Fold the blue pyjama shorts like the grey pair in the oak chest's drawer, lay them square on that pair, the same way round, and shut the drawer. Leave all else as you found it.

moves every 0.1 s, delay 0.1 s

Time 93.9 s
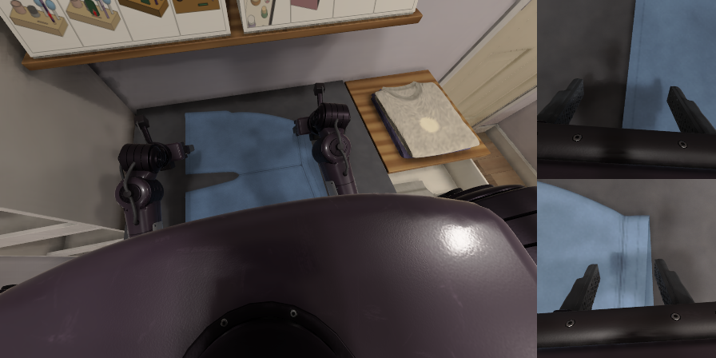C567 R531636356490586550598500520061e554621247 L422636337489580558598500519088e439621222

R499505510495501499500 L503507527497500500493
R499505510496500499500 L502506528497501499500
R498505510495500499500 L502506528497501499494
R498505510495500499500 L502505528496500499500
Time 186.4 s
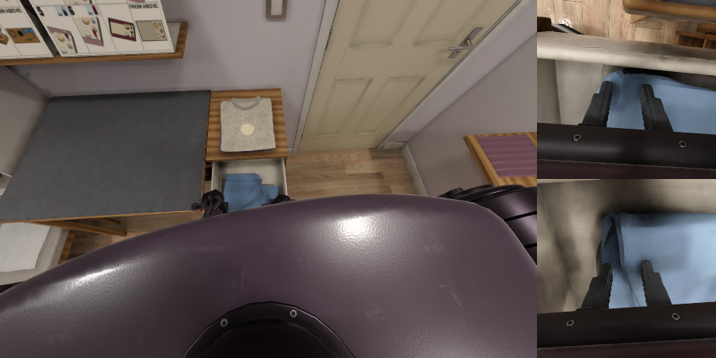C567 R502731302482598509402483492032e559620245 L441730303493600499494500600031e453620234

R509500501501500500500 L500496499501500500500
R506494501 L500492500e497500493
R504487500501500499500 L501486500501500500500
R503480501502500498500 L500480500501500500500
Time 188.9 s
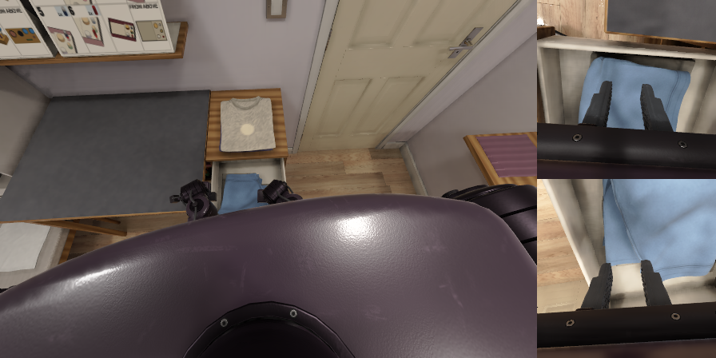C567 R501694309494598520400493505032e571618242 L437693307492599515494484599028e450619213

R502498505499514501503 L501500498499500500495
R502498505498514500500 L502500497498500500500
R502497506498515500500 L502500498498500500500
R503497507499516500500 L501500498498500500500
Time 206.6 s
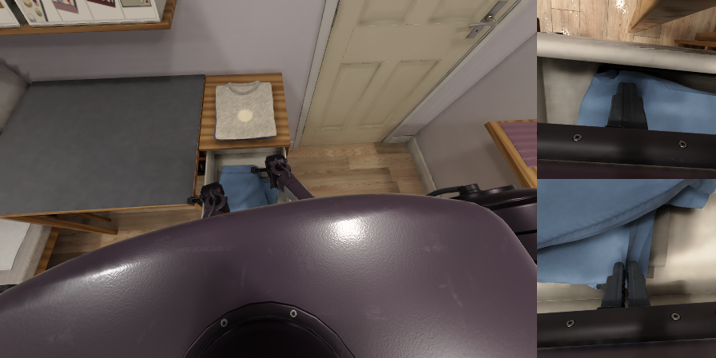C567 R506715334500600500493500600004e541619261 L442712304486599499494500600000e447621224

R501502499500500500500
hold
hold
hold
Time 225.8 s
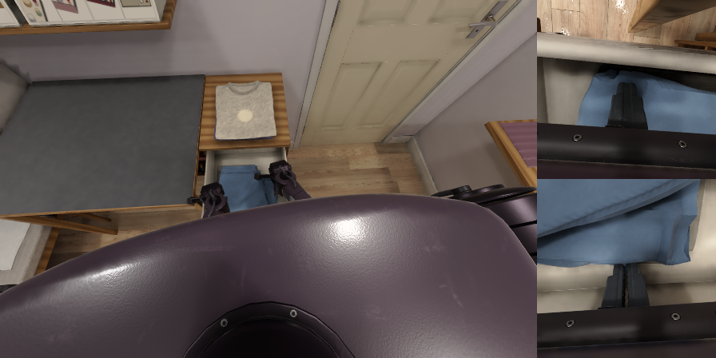C567 R510714327502600500494500600003e546621253 L441712304486599499494500600000e447621224

R499499506501500499500
R499499507
R499499508
R499499508500500500500
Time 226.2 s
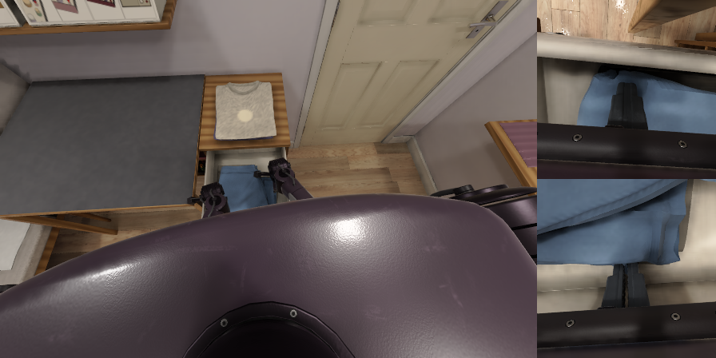C567 R510714330502600500494500600003e545620256 L441712304486599499494500600000e447621224

R499499508
R499499509
R499499509
R499499509500500499500
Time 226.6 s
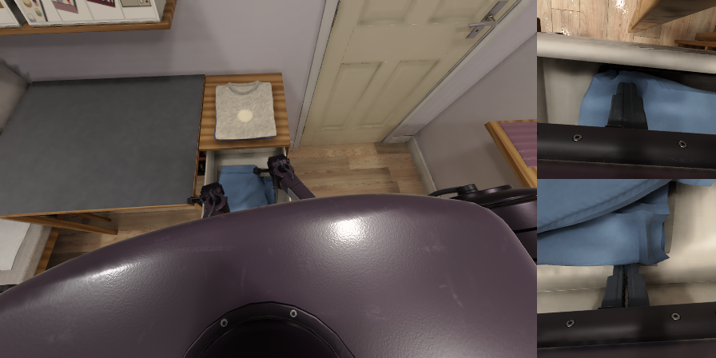C567 R509714334502600500494500600003e544620260 L442712304486599499494500600000e447621224

R500500508
R500499507
R500499504
hold
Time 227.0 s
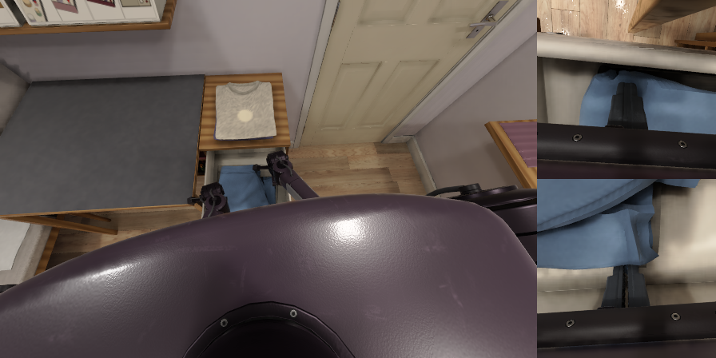C567 R509713337503600500494500600003e543619263 L442712304486599499494500600000e447621224

hold
hold
hold
R501500500500500500526
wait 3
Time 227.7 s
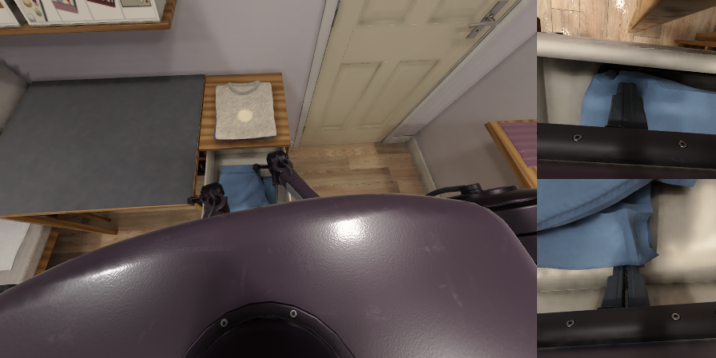C567 R509714337503600500494501600005e542619264 L442712304486599499494500600000e447621224

R500499499
hold
hold
R500497499 L500496499
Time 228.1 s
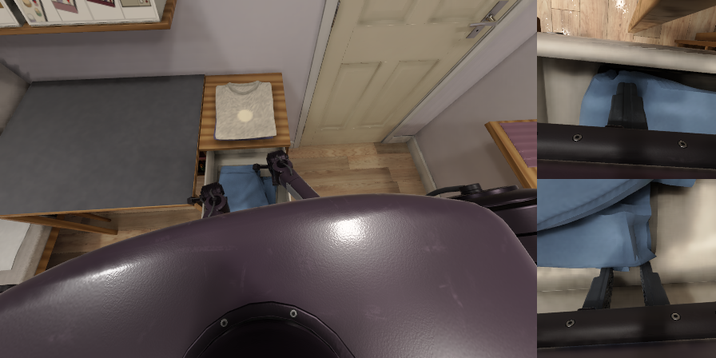C567 R509713337503600500494500600029e543619263 L442712304486599499494500600000e447621224

R500494499 L500491499
R500492499 L500487499
R500490499 L500485499
R500488499 L500483500
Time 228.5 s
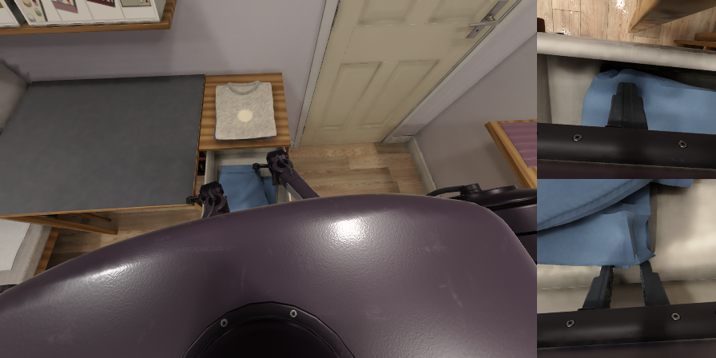C567 R509711337503600500494500600029e544620262 L442708303486599499494500600000e446621222

R500486499 L500482500
R500485499501500500500 L500481500
R500484499501500499500 L500480499501500500500
R501482498501500498500 L500479500502500499500
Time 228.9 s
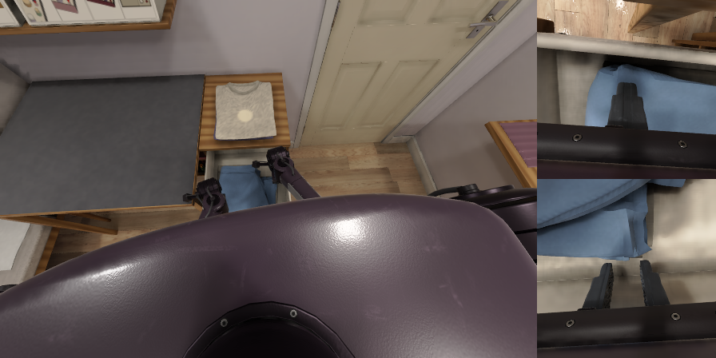C567 R509705336503600501494500600029e546620260 L441700304486599500494499600000e442620220

R500480496502500498500 L499479500503500498500
R499478492502500498500 L499479500503500498500
R499477489502500498500 L498478501503500499500
R498476487502500498500 L497478501503500499500
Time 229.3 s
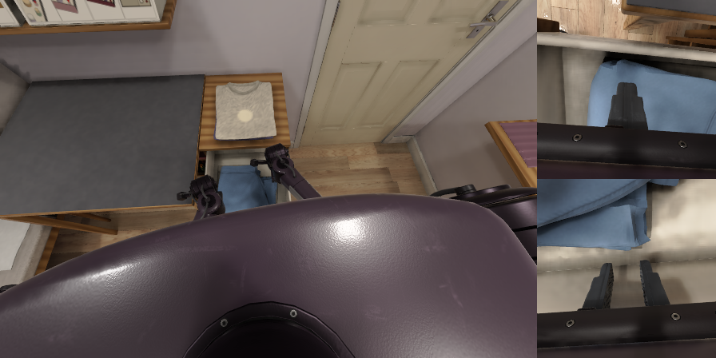C567 R509696335507600503494497600029e551621257 L441691304489599504494495600000e439620216

R497475486502500497500 L497479501503500499500
R497474485502500497500 L497479501503500499500
R498475483502500498500 L496480501503500499500
R498476483502500498500 L496481501503500499500
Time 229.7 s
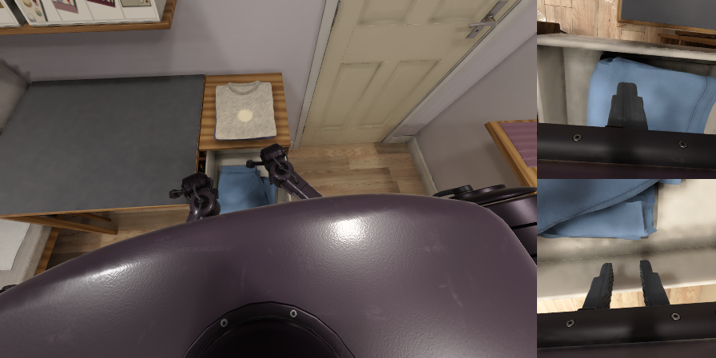C567 R507685328510599507494494600029e560620256 L440681305490599509494490599000e436619214

R497476484502500498500 L496482501502500499500
R497477486 L497484501502500499500
R497481487501500499500 L497486501502500499500
R499488491 L498491500
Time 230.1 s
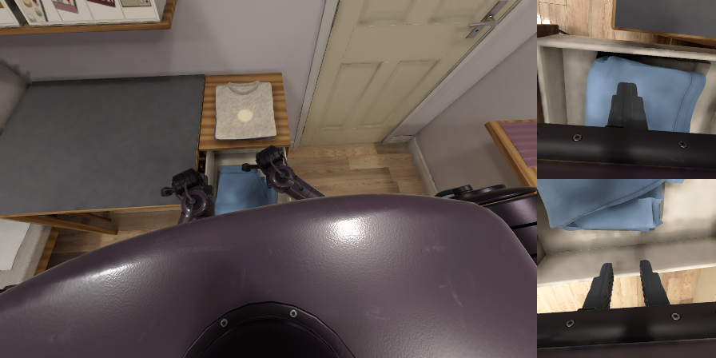C567 R506674322512599510494491599029e567619258 L438674306492599512494487599000e434619213

hold
R500499499
hold
hold
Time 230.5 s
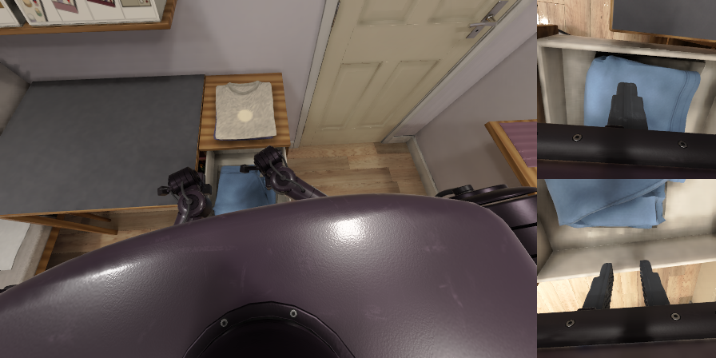C567 R506673320513599510494491599029e568619258 L437673306492599513494487599000e433619213

hold
hold
L501499498
hold
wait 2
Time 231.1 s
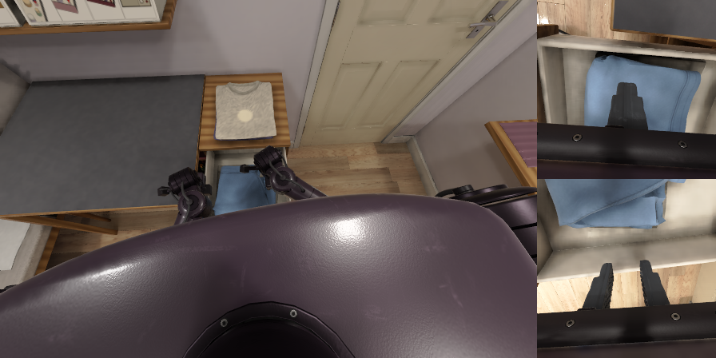C567 R506673320513599510494491599029e568619258 L438673306492599513494487599000e433619213

R498500491501500500497 L498498497501500500514
R496500484502500501495 L495496495501500500508
R495500480502500502500 L494495493501500500500
R494500478502500502500 L493495492501500500511
